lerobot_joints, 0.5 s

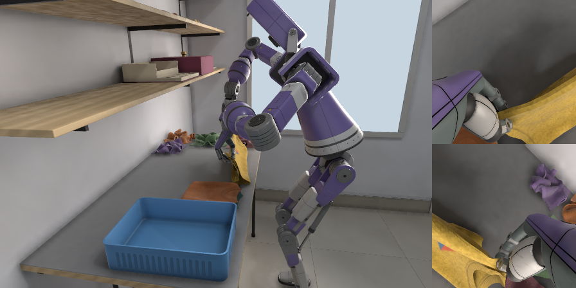R joints -27 133 21 126 79 -41 67, 368 -232 151, -46 -4 -89, 88 8 -46, 0, tips 17 48 121, 23 59 126, 3 53 124, -12 50 122. L joints 68 55 -64 132 54 -94 74, 335 154 124, -46 -4 -89, -88 -7 46, 0, tips 16 -42 122, 20 -57 125, 4 -56 124, -13 -53 122. Torso joints 453. Base. Camera 227 1278 569, 15 -94 -32, -99 -14 -3
{"right_j1.pos": -27.5, "right_j2.pos": 133.0, "right_j3.pos": 20.8, "right_j4.pos": 126.1, "right_j5.pos": 78.6, "right_j6.pos": -40.6, "right_j7.pos": 66.6, "right_grip.pos": 0, "right_thumb_x.pos": 17.3, "right_thumb_y.pos": 48.0, "right_thumb_z.pos": 121.3, "right_index_x.pos": 22.5, "right_index_y.pos": 58.6, "right_index_z.pos": 126.2, "right_middle_x.pos": 3.0, "right_middle_y.pos": 53.5, "right_middle_z.pos": 124.4, "right_ring_x.pos": -12.4, "right_ring_y.pos": 49.6, "right_ring_z.pos": 121.7, "left_j1.pos": 68.4, "left_j2.pos": 54.5, "left_j3.pos": -64.5, "left_j4.pos": 132.4, "left_j5.pos": 53.9, "left_j6.pos": -94.1, "left_j7.pos": 74.5, "left_grip.pos": 0, "left_thumb_x.pos": 15.8, "left_thumb_y.pos": -41.6, "left_thumb_z.pos": 122.1, "left_index_x.pos": 20.5, "left_index_y.pos": -56.7, "left_index_z.pos": 124.6, "left_middle_x.pos": 4.1, "left_middle_y.pos": -56.4, "left_middle_z.pos": 123.8, "left_ring_x.pos": -12.7, "left_ring_y.pos": -53.4, "left_ring_z.pos": 121.7, "t1.pos": 452.8, "forward.pos": 0.0, "left.pos": 0.0, "turn_left.pos": 0.0}

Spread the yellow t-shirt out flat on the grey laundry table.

{"right_j1.pos": -42.1, "right_j2.pos": 134.6, "right_j3.pos": 28.0, "right_j4.pos": 116.1, "right_j5.pos": 67.6, "right_j6.pos": -37.7, "right_j7.pos": 72.1, "right_grip.pos": 0, "right_thumb_x.pos": 20.7, "right_thumb_y.pos": 76.9, "right_thumb_z.pos": 103.1, "right_index_x.pos": 19.5, "right_index_y.pos": 32.9, "right_index_z.pos": 114.1, "right_middle_x.pos": 4.3, "right_middle_y.pos": 43.8, "right_middle_z.pos": 119.4, "right_ring_x.pos": -12.4, "right_ring_y.pos": 49.5, "right_ring_z.pos": 121.7, "left_j1.pos": 65.3, "left_j2.pos": 51.7, "left_j3.pos": -67.1, "left_j4.pos": 122.5, "left_j5.pos": 44.6, "left_j6.pos": -85.9, "left_j7.pos": 70.3, "left_grip.pos": 0, "left_thumb_x.pos": 16.2, "left_thumb_y.pos": -51.9, "left_thumb_z.pos": 117.9, "left_index_x.pos": 20.6, "left_index_y.pos": -49.8, "left_index_z.pos": 122.4, "left_middle_x.pos": 4.2, "left_middle_y.pos": -54.4, "left_middle_z.pos": 123.0, "left_ring_x.pos": -12.7, "left_ring_y.pos": -53.4, "left_ring_z.pos": 121.7, "t1.pos": 453.8, "forward.pos": -0.1, "left.pos": 0.1, "turn_left.pos": 0.0}
